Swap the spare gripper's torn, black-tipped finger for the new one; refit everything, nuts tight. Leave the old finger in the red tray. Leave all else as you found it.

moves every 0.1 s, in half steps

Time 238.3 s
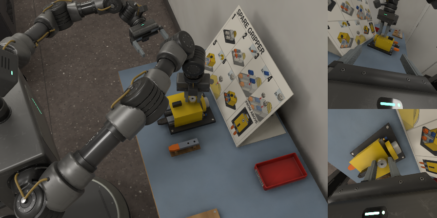C557 R515776442500600500598500482032e480700389 L483767496551512415415495448110e383755535

R500498500500632500500e498498500
R500500500500634500500e500504498
R500500500500632500500e500502500
R500500500500632500500e500500498
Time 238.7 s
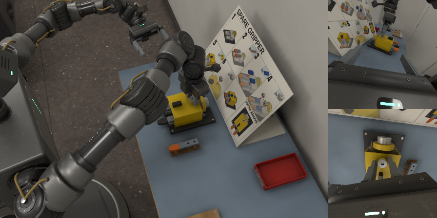C557 R515776442500600500549500413032e480700389 L483767496551512415415495448110e383755535

R500500500500632500500e500500498
R498500498500634500500e502502498
R500498498500634500500e500498498
R500500500500634500500e500500500
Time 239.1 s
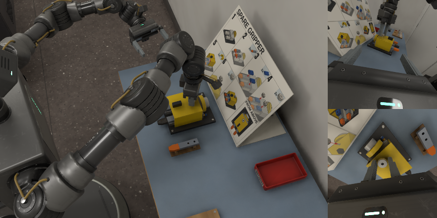C557 R515776442500600500464500407032e480700389 L483767496551512415415495448110e383755535

R500500500500632500500e498498502
R498500500500632500500e500498500
R498500500500632500500e500500500
R500498500500632500500e500500500
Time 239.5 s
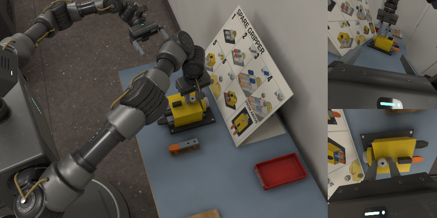C557 R515776442500600500405500468032e480699389 L483767496551512415415495448110e383755535

R500500498500632500500e500500500
R500500500500632500500e500500500
R500500500500632500500e500502498
R500500500500632500500e500502500
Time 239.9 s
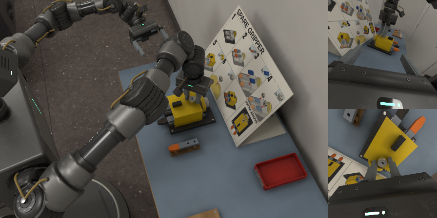C557 R515776442500600500415500552032e480699389 L483767496551512415415495448110e383755535

R500500500500634500500e500506500
R500500500500632500500e499508504
R500500500502606500468
R500498500500560500500
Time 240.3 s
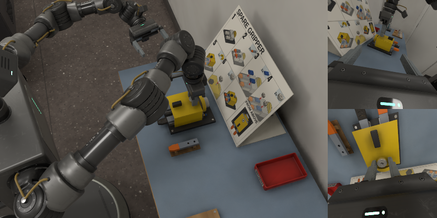C557 R515776442500600500476500597031e480701390 L483767496551512415415495448110e383755535

hold
hold
hold
hold
R498500500500472500500
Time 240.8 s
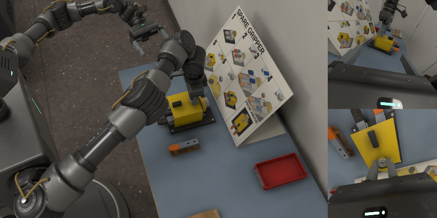C557 R515776442500600500480500598024e480701390 L483767496551512415415495448110e383755535

R498500500500426500500
R498500500500388500500e496468489
R498500500500370500500
R498500500500366500500e493474494
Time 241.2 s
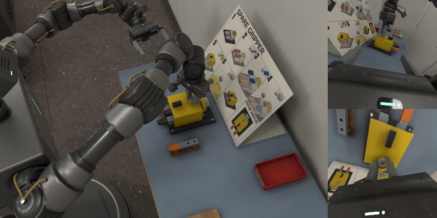C557 R515776442500600500420500560024e479697389 L483767496551512415415495448110e383755535

R500500498500366500500e498492498
R500500498500368500500e500498498
R500500498500368500500e500500500
R500498498500368500500e500500502
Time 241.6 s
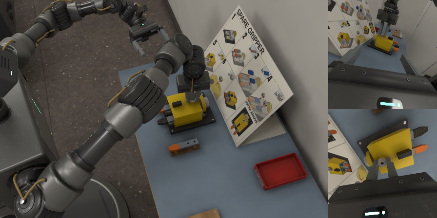C557 R515776442500600500403500476024e479695388 L483767496551512415415495448110e383755535

R500498498500368500500e500500502
R502498498500368500500e500500502
R502500498500368500500e497498503
R502500498500368500500e498498502
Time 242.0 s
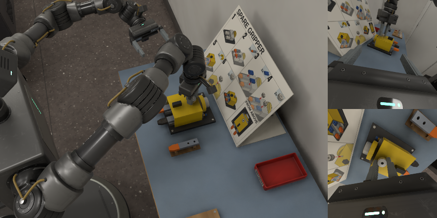C557 R515776442500600500456500410024e479695388 L483767496551512415415495448110e383755535

R504500499500368498500e499500504
R504500499500368498500e502504502
R504498501500368498500e500500502
R504498501500368498500e497496503
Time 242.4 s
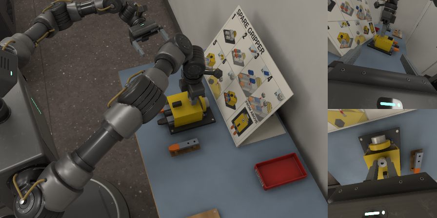C557 R515776441500600500541500409024e479696388 L483767496551512415415495448110e383755535

R504500501500366498500e500500502
R504500501500366498500
R503500503500366500500e498498500
R503500503500368500500e498500500
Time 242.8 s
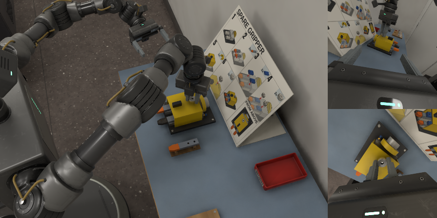C557 R515776441500600500596500474024e478695388 L483767496551512415415495448110e383755535

R503498503500368498500e502506500
R502498502502368498500e502500498
R502500502500366500500e500502500
R500500502500392500500
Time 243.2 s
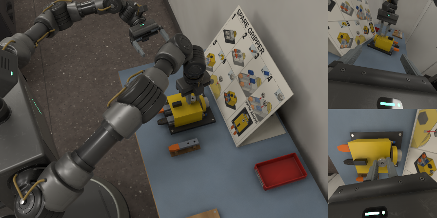C557 R515776441500600500583500556024e479695388 L483767495551512415415495448110e383755535

R500500502500440500500e500502502
hold
hold
hold
R500494502
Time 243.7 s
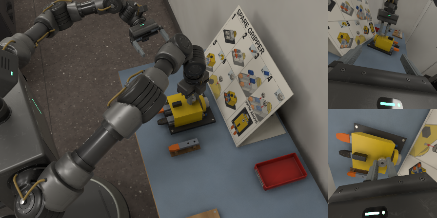C557 R515776441500600500572500569024e478695388 L483767496551512415415495448110e383755535

R500490502
R500482502
R500476500
R503460495500508500500
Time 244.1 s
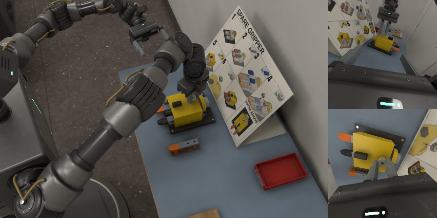C557 R515773441500600500572500569024e478694388 L483767496551512415415495448110e383755535

R508450481500522500500
R522448456500556500500
R534458429500586500500
R546478412500606500500
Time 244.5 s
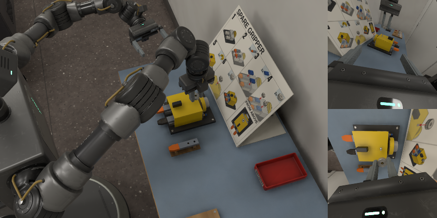C557 R519764435500600500591500542024e479689383 L483767496551512415415495448110e383755535

R546502410500608500500e547494422
R540538419500600500500e549508423
R533568433500586500500
R519600459500554500500
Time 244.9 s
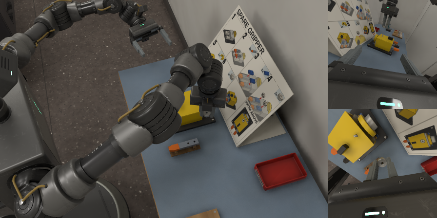C557 R527770419500600500597500478024e489691369 L483767496551512415415495448110e383755535

R510616482
R503614497
R500594502
R498564500
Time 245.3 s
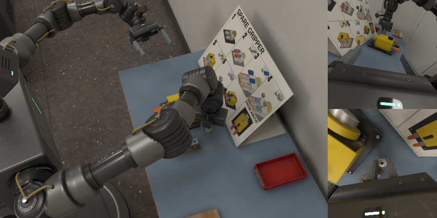C557 R528790417500600500595500468024e495704366 L483767496551512415415495448110e383755535

R498540500502500500515
R500518498500500500511
R500508500500500500500
hold
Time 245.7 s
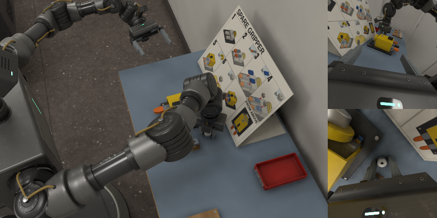C557 R528796417500600500595500468035e496707366 L483767496551512415415495448110e383755535

hold
hold
R500472500
R500442500
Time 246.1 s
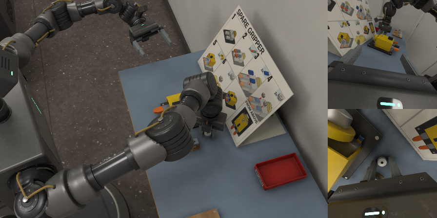C557 R528793417500600500595500468035e496706366 L484767496551512415415495448110e383755535

R497404503502502498500
R488386508507508497500
R472396525523528489500
R456428542539548480503
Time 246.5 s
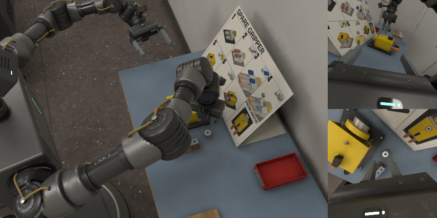C557 R524774420506599509590499457035e494695361 L483767496551512415415495448110e383755535

R446458552549560472500
R444476553550562468500
R443488555545564461495
R444492553540564457500
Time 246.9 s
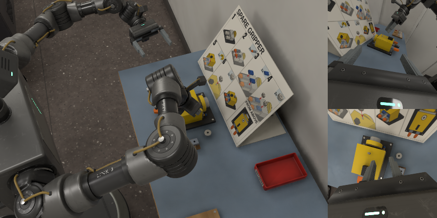C557 R514770430537588530565499424038e497694350 L483767495551512415415495448110e383755535

R444492551534562454500e444460619
R448490544530560453506e402436663
R458490532521550458500e383438665
R469490522513536466500e391462634
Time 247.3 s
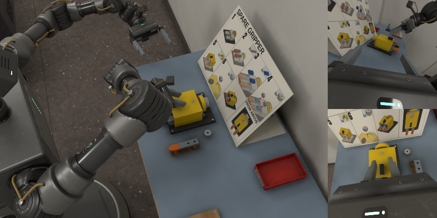C557 R505768438569568525534500406033e482685376 L483767496551512415415495448110e383755535

R486496509506522481500e432484578
R498498502e468494534
hold
hold
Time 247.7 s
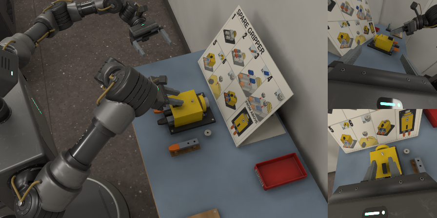C557 R504768438574563522528500404033e473683386 L484767495551512415415495448110e383755535

hold
hold
hold
hold
